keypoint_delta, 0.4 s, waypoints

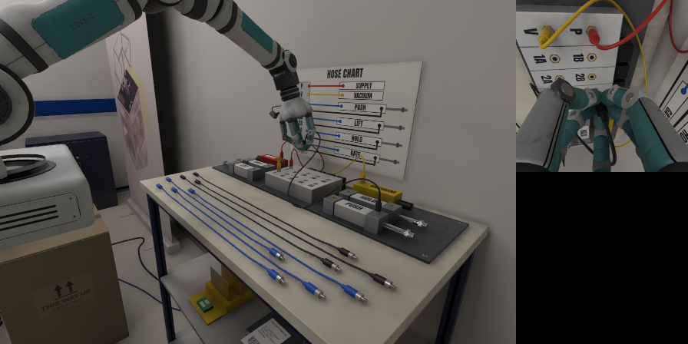R 145 182 853, 29 95 -7, 93 -30 -22, 7, tips 0 -14 144, 10 -4 146, 6 8 145, -7 9 144, -12 -4 146. Base. Camera 324, 0 30 95, 100 1 0

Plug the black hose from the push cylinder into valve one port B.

R482545511516497499523489497t500517488i467510471m483477478r517480481l535508470 B500500500
